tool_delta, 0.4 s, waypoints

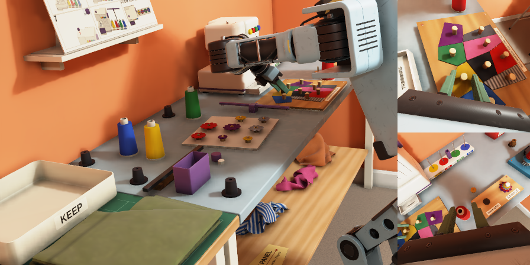R 496 373 1956, -38 76 52, 82 0 58, 36. L 258 519 1774, 58 75 30, 45 1 -89, 36. Base. Camera 551, -3 35 94, 100 10 0

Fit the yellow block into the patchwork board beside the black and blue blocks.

R500500500 L527499456 B500500500
